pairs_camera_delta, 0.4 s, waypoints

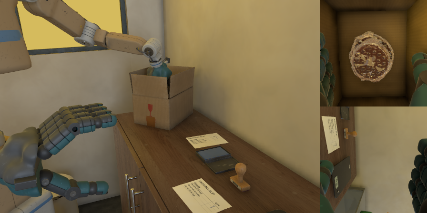R -132 97 532, 87 -7 49, 7 -96 -26, 146, tips 0 -88 181, 43 84 183, 14 84 183, -14 84 183, -43 84 183. L 23 -58 1290, 23 78 58, 86 13 -50, 150, tips 0 85 184, 43 -91 183, 14 -91 183, -14 -91 183, -43 -91 183. Camera 472, -4 -95 -31

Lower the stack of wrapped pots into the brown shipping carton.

R: position x=-1 y=+0 z=+0 grip=-1 thumb thumb_x=+0 thumb_y=+0 thumb_z=+0 index index_x=+0 index_y=+0 index_z=+0 middle middle_x=+0 middle_y=+0 middle_z=+0 ring ring_x=+0 ring_y=+0 ring_z=+0 little little_x=+0 little_y=+0 little_z=+0 | L: position x=+1 y=+4 z=+2 rotation rx=+0.4 ry=-0.4 rz=-0.5 grip=+6 thumb thumb_x=+0 thumb_y=+41 thumb_z=-25 index index_x=+0 index_y=-19 index_z=-9 middle middle_x=+0 middle_y=-19 middle_z=-9 ring ring_x=+0 ring_y=-19 ring_z=-9 little little_x=+0 little_y=-20 little_z=-10
